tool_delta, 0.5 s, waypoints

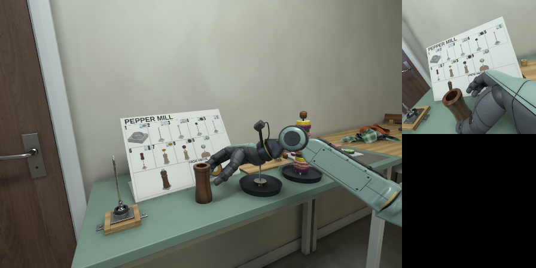R 24 246 588, -78 58 -24, -29 0 96, 73, tips 20 10 149, 30 102 150, 8 103 150, -13 48 80. Base. Camera 325, -1 19 98, 100 6 0

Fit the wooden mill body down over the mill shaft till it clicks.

R511499531500500500501t500500500i500499500m500500500r500500500
